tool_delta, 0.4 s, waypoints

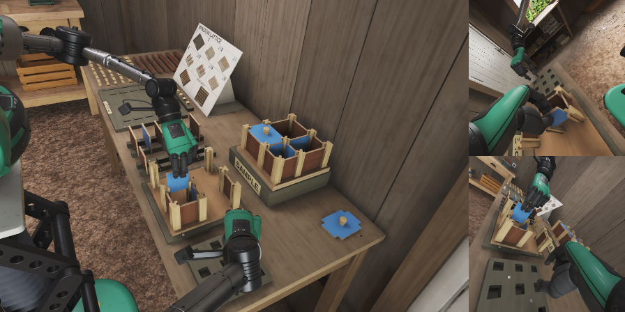R 34 591 458, 1 94 35, 1 -35 94, 19, tips 15 23 125, 15 71 125, 6 43 74, -10 41 66, -21 39 59. L -116 561 644, 4 100 -1, -48 3 88, 1, tips 15 -39 124, 24 -54 125, 7 -55 126, -10 -43 56, -22 -42 51. Base. Camera 703, 4 61 79, 100 -6 0

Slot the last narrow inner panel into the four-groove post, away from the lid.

R500500500500500500501t500500500i500500500m500500500l500500499 L503501550500500500499t502486495i498508497m499507496r500500500l500500500 B500500500
